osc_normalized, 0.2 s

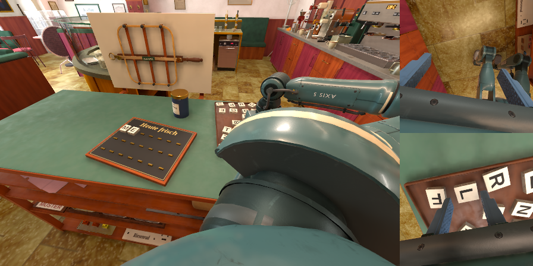R 135 -505 41, 0 0 -100, 83 56 0, 46. L 309 349 190, 0 0 -100, 0 -100 0, 110. Base. Head -55 40. Camera 78 -70 412, 44 -63 -64, -82 -57 0

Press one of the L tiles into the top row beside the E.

[0.003, -0.006, -0.072, 0.000, 0.001, 0.006, 0.16, 0.000, 0.000, 0.000, 0.000, 0.000, 0.000, -1.00, 0.000, 0.000, 0.000, 0.000, 0.000]
